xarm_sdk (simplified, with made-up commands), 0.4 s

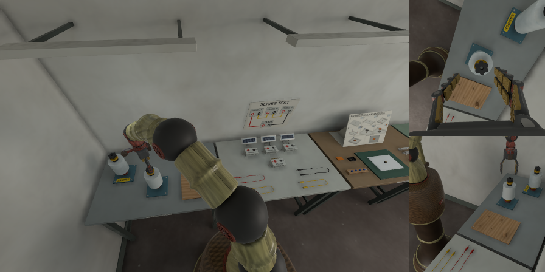R 645 312 315, 1 1 -100, 97 23 1, 90. Camera 58 171 1102, 65 -23 -73, -33 -94 1
arm.set_servo_cartesian([645.3, 312.1, 315.1, 179.4, -0.3, 103.3])
arm.set_gripper_position(581)

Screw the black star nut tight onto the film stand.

arm.set_servo_cartesian([609.1, 292.9, 365.9, 180.1, -0.1, 103.3])
arm.set_gripper_position(848)
